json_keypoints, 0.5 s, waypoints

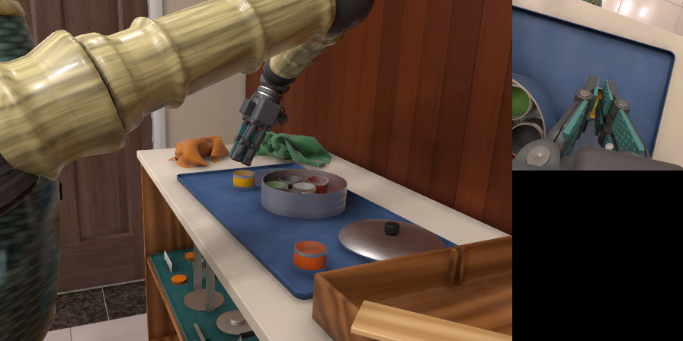R 672 239 91, -43 7 -90, 18 98 -1, 8. Camera 67 -747 386, 53 80 -28, 84 -54 3
{"arm": {"points": [723.2, 231.0, 199.2, 669.6, 225.6, 91.0, 674.6, 253.3, 90.8]}}

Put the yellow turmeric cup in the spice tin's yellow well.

{"arm": {"points": [723.0, 234.6, 181.4, 669.4, 229.1, 73.3, 674.5, 257.2, 73.1]}}
